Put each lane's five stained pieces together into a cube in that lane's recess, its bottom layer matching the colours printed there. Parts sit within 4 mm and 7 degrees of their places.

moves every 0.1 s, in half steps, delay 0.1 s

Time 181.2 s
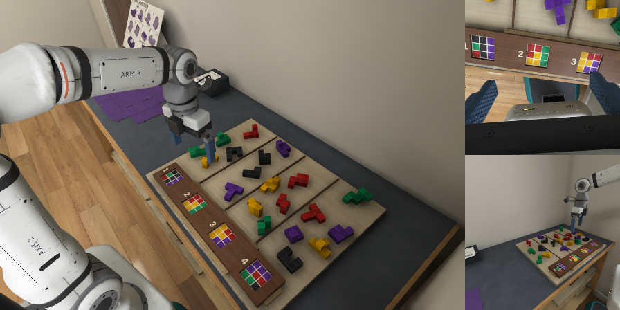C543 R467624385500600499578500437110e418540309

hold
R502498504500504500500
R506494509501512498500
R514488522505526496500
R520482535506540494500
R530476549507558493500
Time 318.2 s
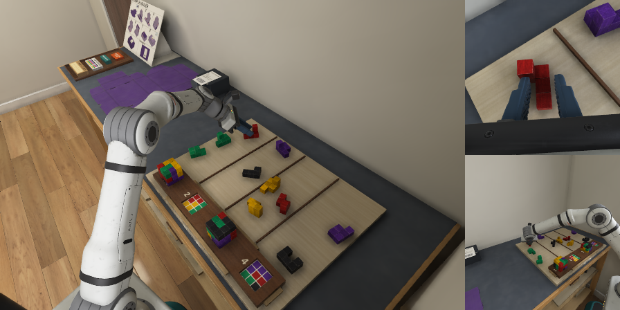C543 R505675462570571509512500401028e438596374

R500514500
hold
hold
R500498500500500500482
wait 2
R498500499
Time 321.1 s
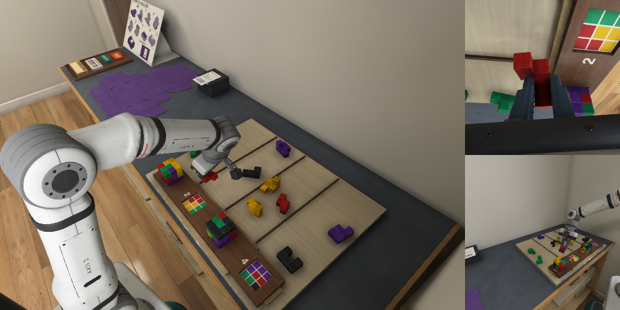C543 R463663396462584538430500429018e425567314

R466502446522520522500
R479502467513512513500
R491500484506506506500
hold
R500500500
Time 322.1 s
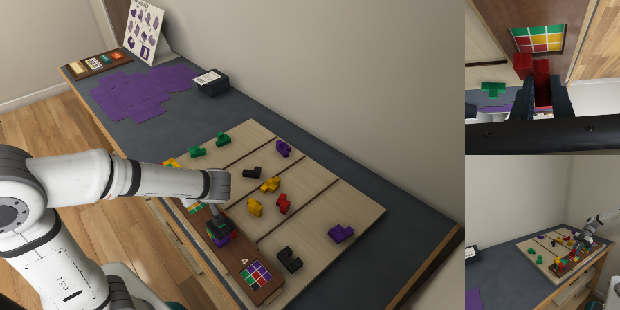C543 R457664385457571555421499439018e421567309

R500520500
R499516502
R499510502
R500506500
R500502500
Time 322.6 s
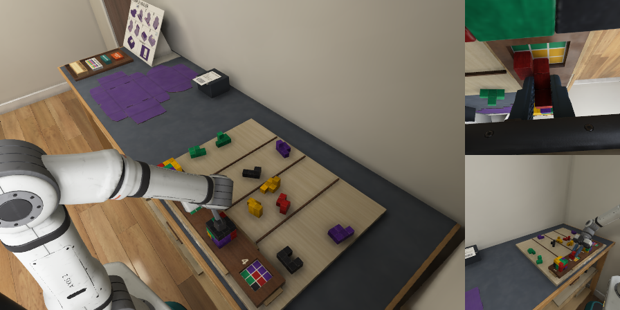C543 R457668385456571555421499439018e423567311

hold
hold
R500500500500500500510
R500500500500500500506
hold
hold
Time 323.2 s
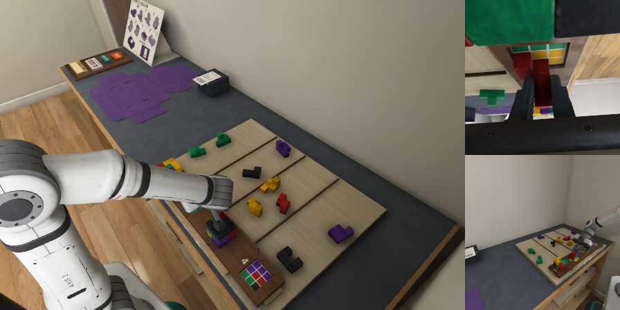C543 R457668385456571555421499439024e423567311

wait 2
R502494497
R511484488
R516474480
R520470477499500497500
R524474485501494491504
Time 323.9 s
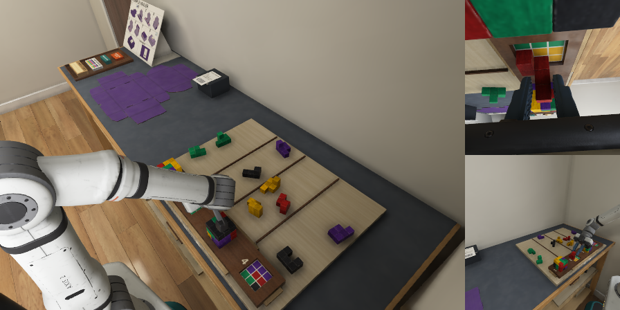C543 R459664382456571555421499439024e421567309

R531486497503486481500
R542494509504476465500
R558496517506464448500
R575494521506454437500
R587494525506448430500
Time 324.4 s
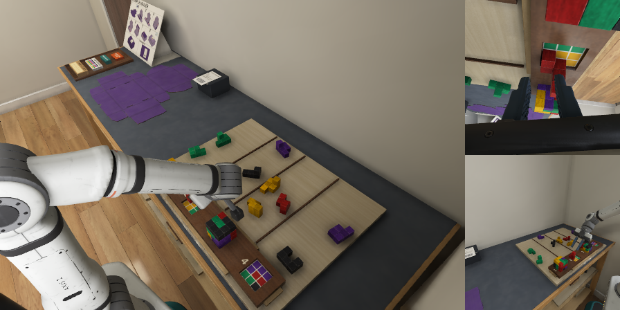C543 R471661383468580550440523424028e422567310

R590492527503444427500
R594492529500442428500
R596494528496440430500
R596494528493438431500
R596492528489438430500
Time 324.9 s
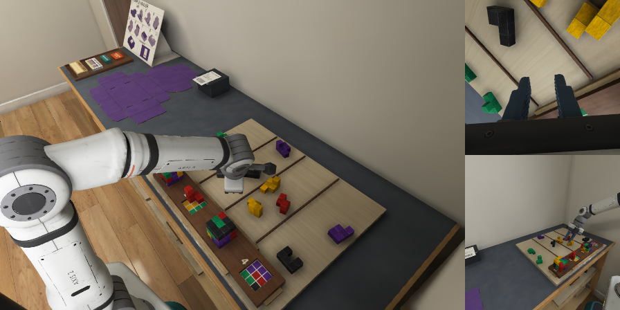C543 R495660391499591542509542410028e428567315

R596492528485438432500
R591492525485442440500
R579496522485450447500
R561496517488462461500
R538496511491476474500
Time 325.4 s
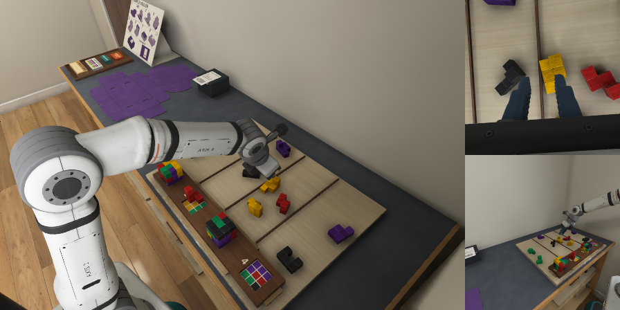C543 R518658397528588538569509428028e435569321

R521498504496488485500
R508500503
hold
R500500500500500500500
hold
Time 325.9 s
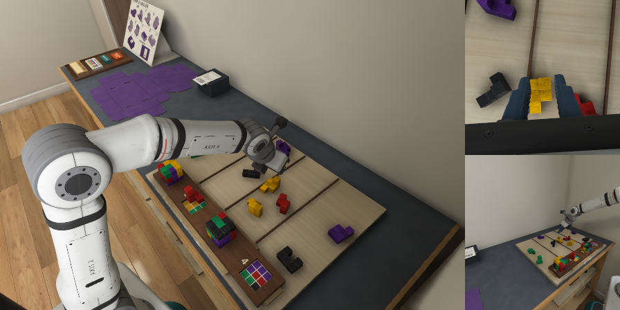C543 R522658399533587538575500434028e436570322

hold
R499524497
R501548496
R502558497
R501550498500502500500
R498540499
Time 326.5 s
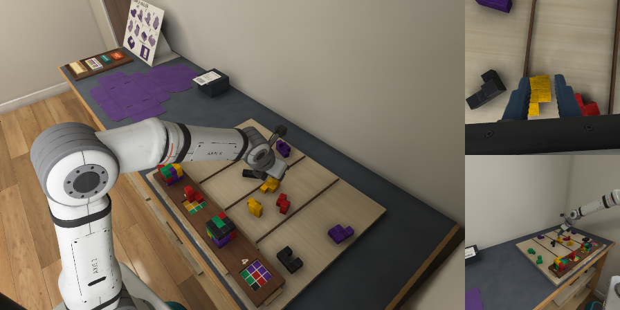C543 R522667398533587538575500434028e439571324

R498530499
R500516500
hold
hold
R500498500500500500482
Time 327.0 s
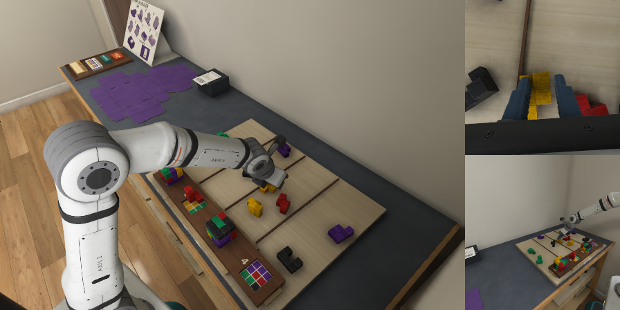C543 R522672398533587537574500433028e441571326

hold
hold
hold
hold
R498500499500500500492
hold
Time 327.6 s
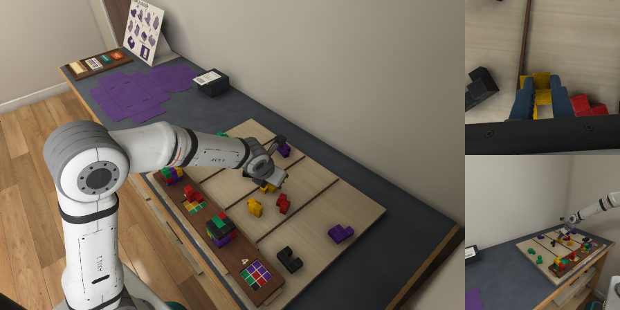C543 R522672398533587537574500433018e441571326

hold
hold
R500484500
R499466502497498501500
R494448501494494501500
R484446502487488501500
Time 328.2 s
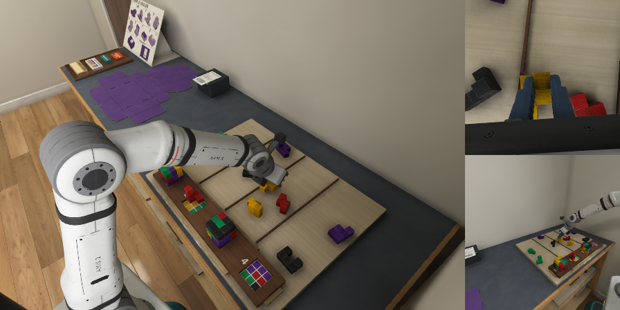C543 R522667398532587537575500434018e439570324

R470464502474474502500
R455492503462462503500
R441512506447450503500
R429516505436442503500
R425516508428438503500
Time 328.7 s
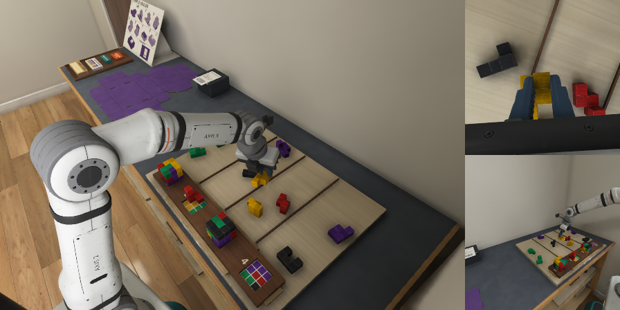C543 R511663399522596515592484464018e437571329

R426518506425440500500
R429518505423444499500
R429516505421446495500
R432516505420450494500
R435516504420454490500
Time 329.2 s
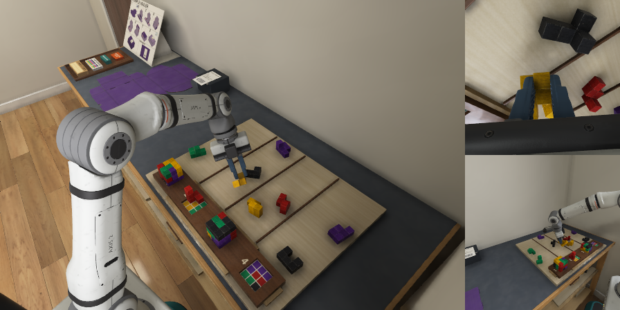C543 R492667401530587461594481529018e436578349

R445514504427462490500
R455510503438470488500
R468506501458480491500
R480504501474488495500
R491502499487496498500
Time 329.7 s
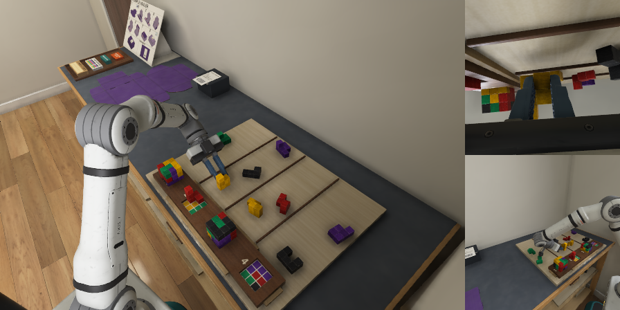C543 R479670402552554433580499560018e431586365

hold
hold
hold
hold
R500514500501500498500
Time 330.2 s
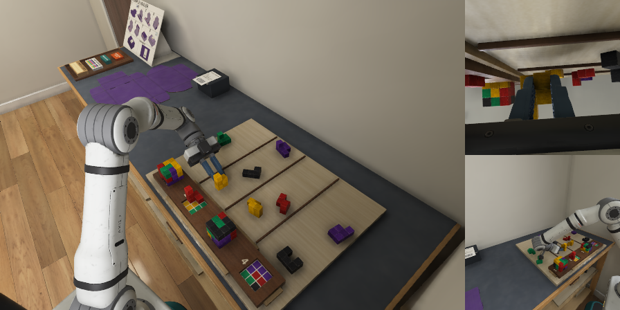C543 R479670402552551432579501561018e431587366

R501526498
R500528500
R500520500500500500510
R500510500
hold
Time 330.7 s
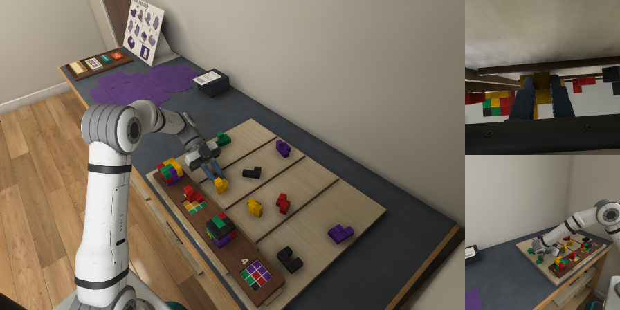C543 R479676401553550432579500561018e431589368

hold
hold
R500500500
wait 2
R493492510
R483482522
R468466541
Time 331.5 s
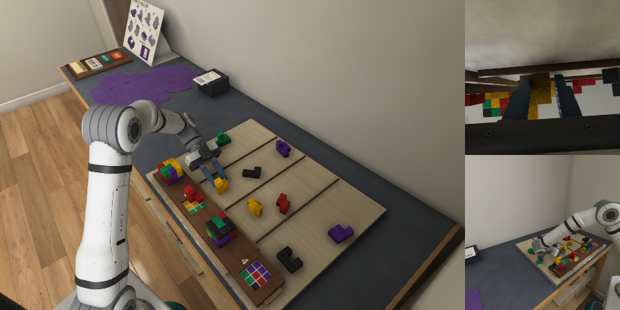C543 R478675403553551432579500561028e430589369

R458452552
R463440545
R477438528503500502519
R494454506513500509500
R506474487524500518500
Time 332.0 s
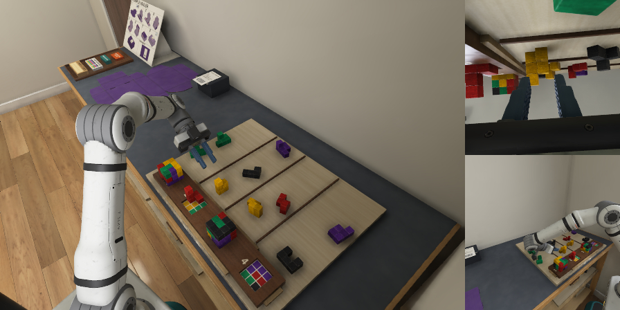C543 R470661413552553433579499561034e427588368

R518488469538500530500
R525490459552498542500
R529488450563498549500
R530488448568500553500
R528488454561500548500
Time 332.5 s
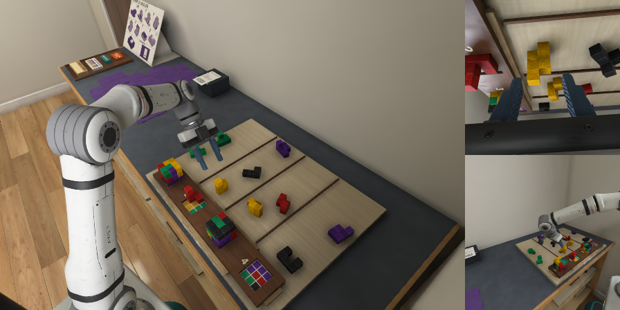C543 R476658403527589464579500562047e430572337

R524490463553500540500
R516498477537500527500
R508504484522500517500
R504514493509498508500
R502520497
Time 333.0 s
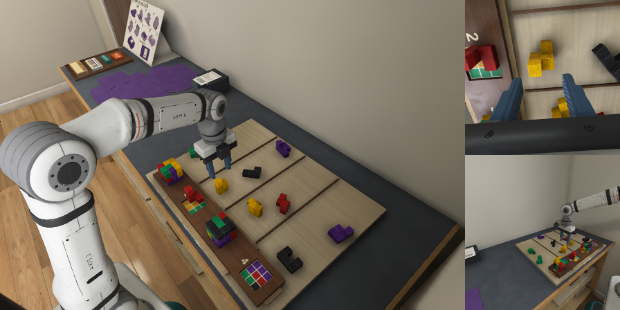C543 R480657396500600499579500561047e429569323

R500516500500500500500
hold
hold
hold
R500524500
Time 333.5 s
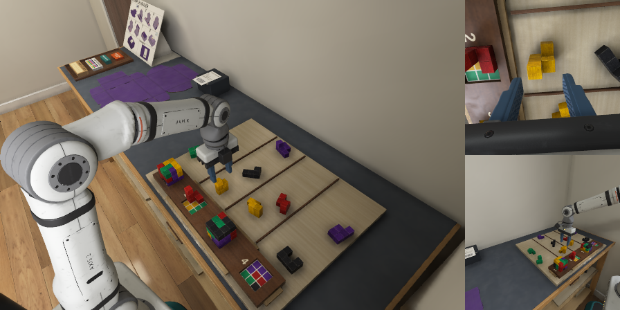C543 R481660396500600500579500562047e429569324

R498546499500502500500
R499556502
R500550500
R500542500
R500530500
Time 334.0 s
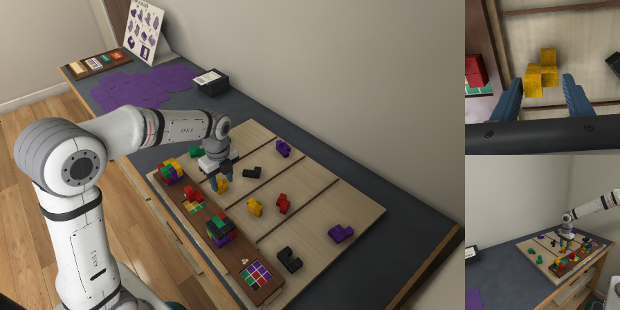C543 R480672396500600499579500561047e432570328

R500514500
R500504500
hold
R498500499500500500483
hold
hold
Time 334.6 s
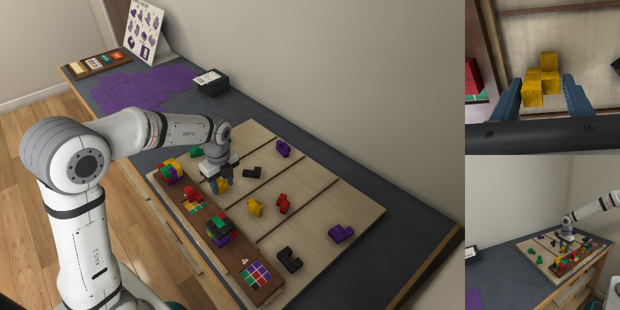C543 R480674396500600500579500561040e433570328

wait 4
R500498500500500500490
hold
hold
R500500500
hold
hold
R500488500
R500470500
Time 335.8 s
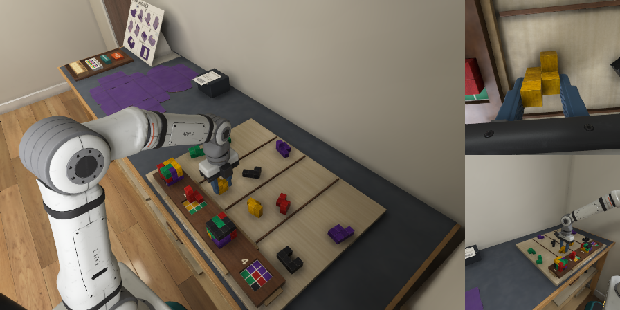C543 R480673396500600499579500561037e432570328

R500444500500502500500
R497426498500504500500
R490424493500514500500
R482434491500528500500
R471458486500546500500
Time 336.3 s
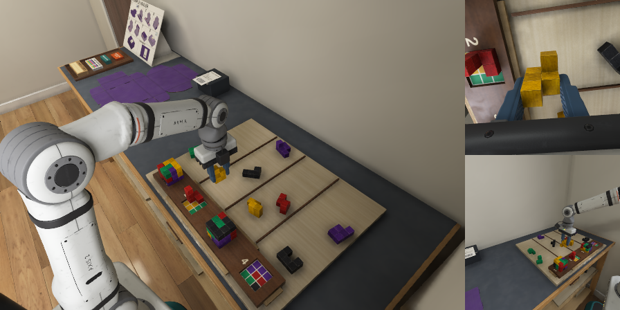C543 R478657395500600500585500552037e427568321

R463480480499562502500
R456496473499574502500
R451500472500582500500
R447500472500586500500
R448498470500586500500
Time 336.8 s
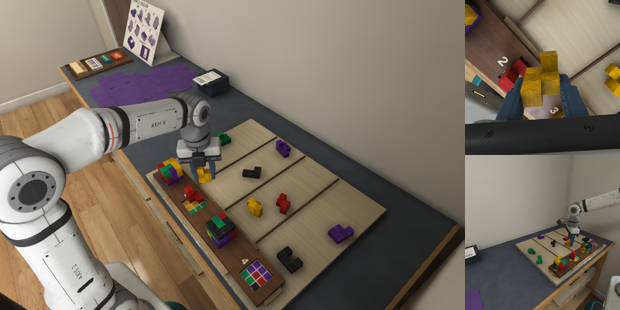C543 R467654388500600499599499488037e420567312

R448500470499586502500
R450500471499582502500
R458500477499572502500
R466498479502558501500
R476500486502540501500
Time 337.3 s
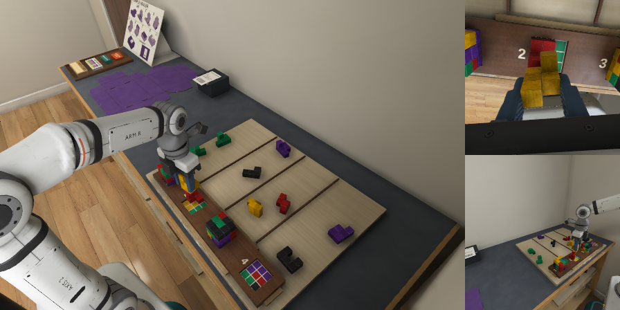C543 R455654381500600499570500428037e415567302

R486500493500524500500
R494500498499512502500
hold
R500500500500500500500
hold
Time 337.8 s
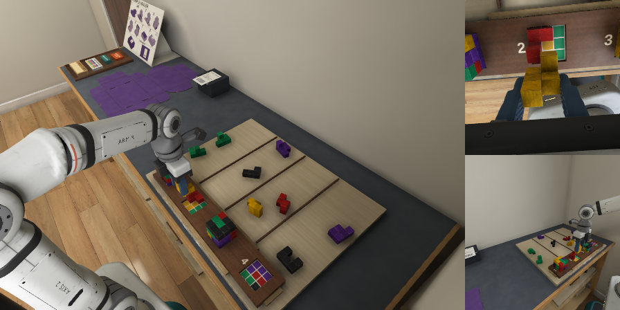C543 R453654380499600499561500421037e414567300

R500500500
R502508497501500498500
R502518497
R501528498
R500534500
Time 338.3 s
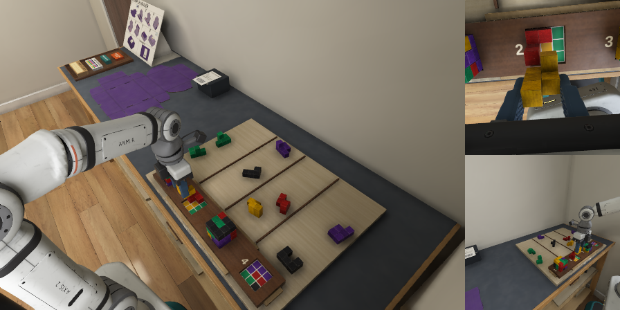C543 R453657380500600500561500421037e414567301

R500536500
R500536500
R502534501
R502532501
R502526501
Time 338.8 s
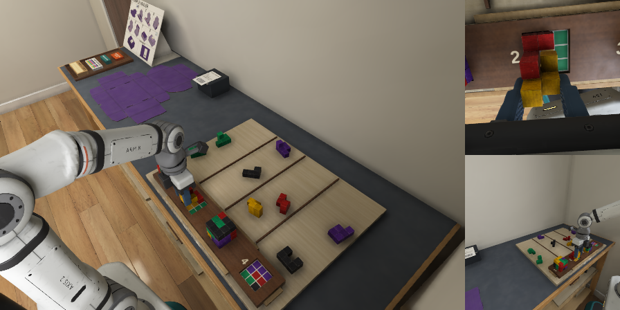C543 R453667380500600499561500421037e416566305

R500520500
R500514500
R499510502
R497506501
hold
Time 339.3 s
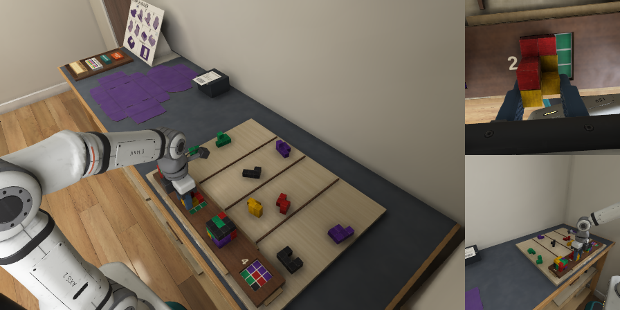C543 R453671380500600499561500421037e417566307

hold
hold
R500500500500500500510
R500500500500500500506
hold
hold
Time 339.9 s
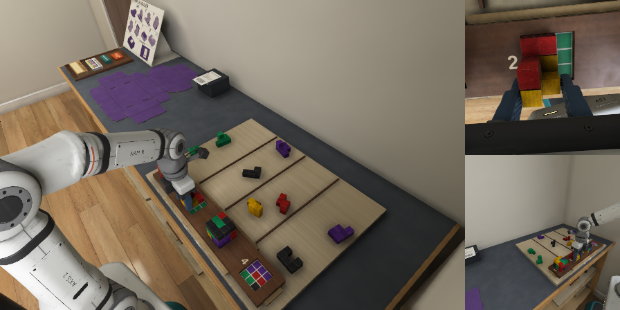C543 R453671380500600500561500421043e417566306

R500496500
R500484500
R500468500
R500448500
R501440503498500499522
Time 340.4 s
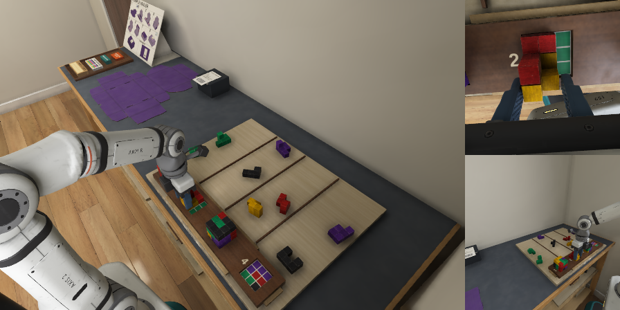C543 R453666380500600500561500421043e416567304

R506456513496506499500
R512480529490514501500
R522496558481530497500
R528502584474544492500
R538508609471558486500
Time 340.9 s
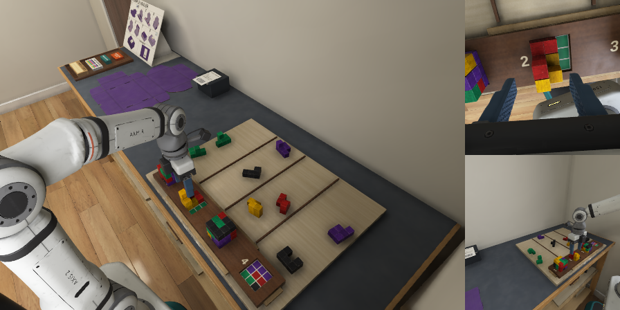C543 R456658389501599489548490413065e422567318

R543508623472568477500
R545508631475574466500
R544508633481576461500
R545508631490578454500
R545506627496578449500
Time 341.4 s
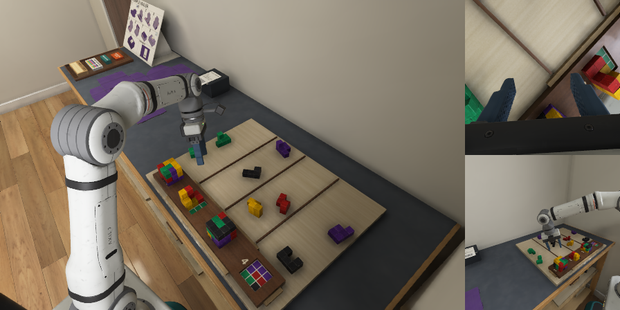C543 R467661422512592463482466408065e434584360

R541506619503574449500
R538506609509570451500
R533504587512558457500
R525502567513546466500
R516500544511530476500
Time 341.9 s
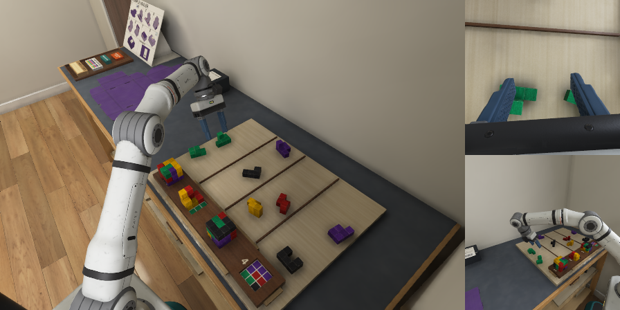C543 R477663449524586456422490438065e439610386

R509500526509518487500
R505500511
hold
hold
hold
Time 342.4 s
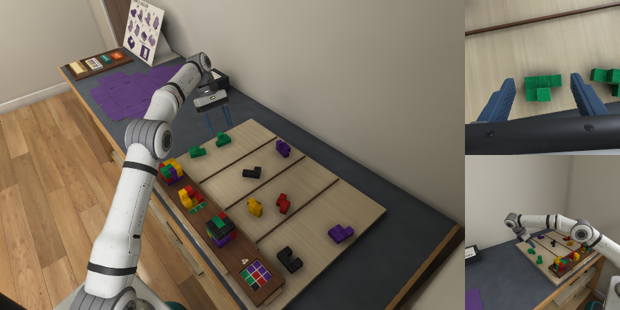C543 R479663454527586457415500447065e439614389

R502524501
R502548501499498497500
R502558501
R500550500
R500540500
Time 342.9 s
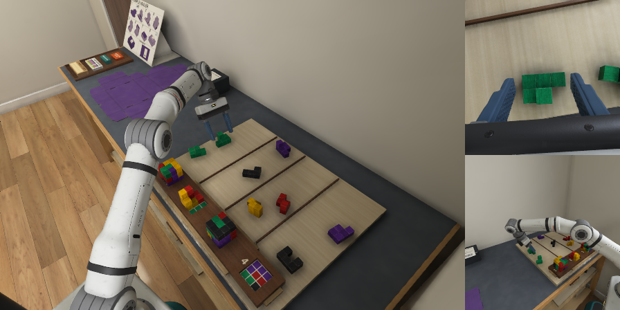C543 R479673454528586457416501446065e439614389

R500528500
R498514499
hold
hold
R500500500500500500483
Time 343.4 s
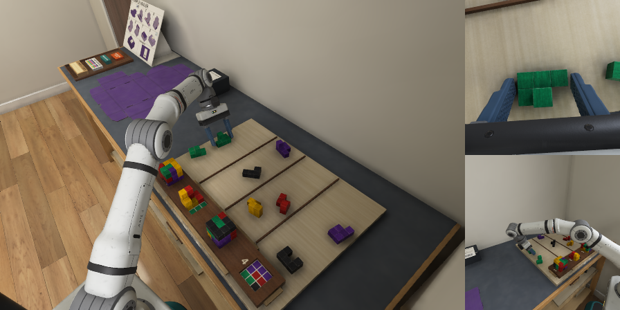C543 R479677454528586457416501446065e439615389

hold
hold
hold
hold
hold
R500484500500500500490
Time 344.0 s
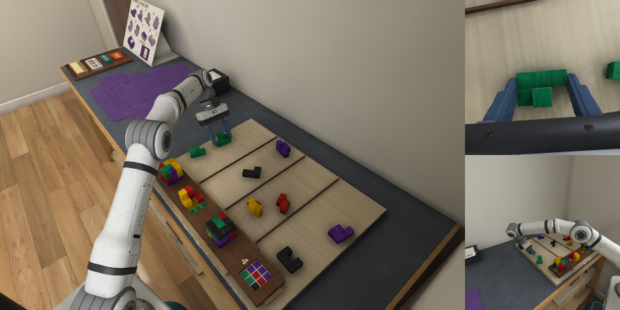C543 R479677454528586457416501446056e439615390

R500468500502500501500
R501452498503498502500
R502444497507496504500
R504458498516492513500
R507478497527488521500
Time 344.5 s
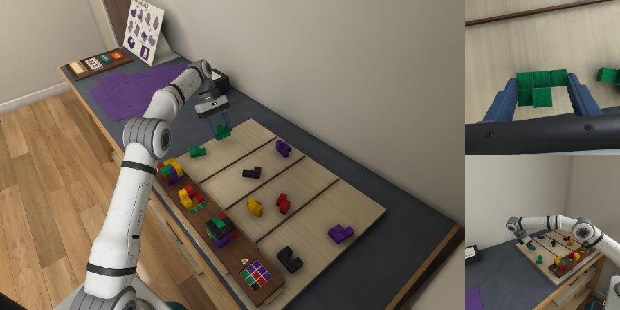C543 R479667454525589463417500444056e439609386

R512498496539480531500
R516504494552474542500
R519506493556472552500
R519506493558470558500
R521510494555470561500
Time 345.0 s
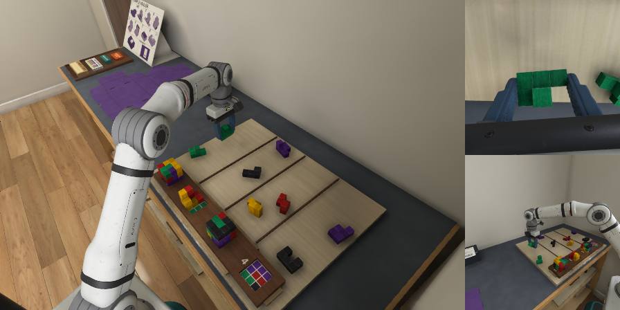C543 R483667453490599507432499427056e447592366

R521508494553470564500
R522508496546468567500
R521508494542470567500
R518508495535474559500
R513504494527478549500
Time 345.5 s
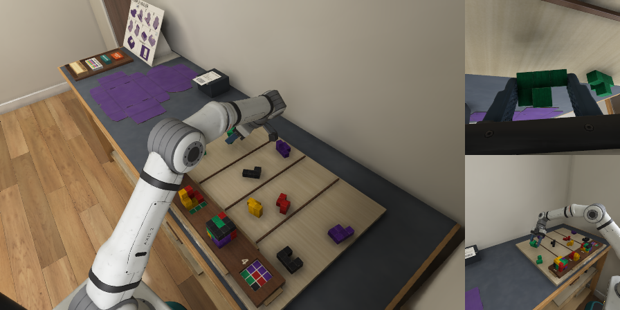C543 R488670451435568533454499411056e468602364

R508504496517484536500
R504502498509490523500
R501500498504496512500
R500500500502498504500
hold
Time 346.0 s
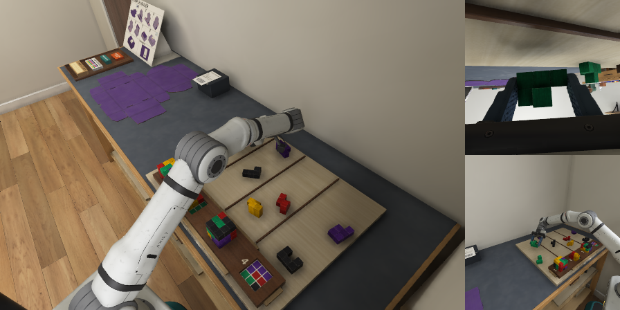C543 R490670451421551533461499408056e475611367

hold
hold
hold
R498514499
R499528497499500502500
R500530500
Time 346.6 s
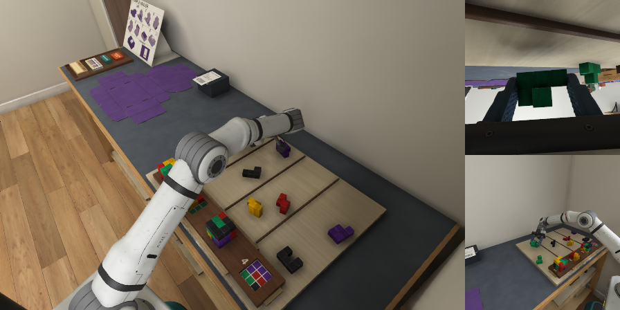C543 R489672451421551532462499408056e475612367

R500522500499502502510
hold
hold
hold
R500500500
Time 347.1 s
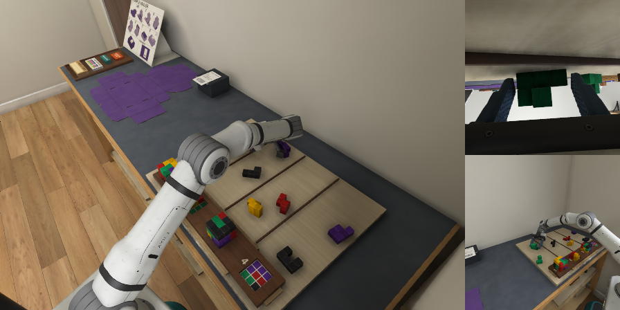C543 R490676451420551533461498408066e476613368

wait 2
R511492495
R524484489
R544472481498500496500
R552462480497500491500
R542460485492500480500
R518466495486498467481
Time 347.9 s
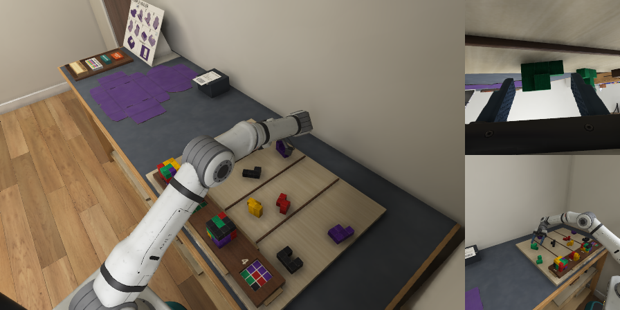C543 R499670447423555532461498408066e478613365

R492472509480498448500
R474476517474500435500
R465478520470500427500
R465478520469500424500
R469480518473498432500
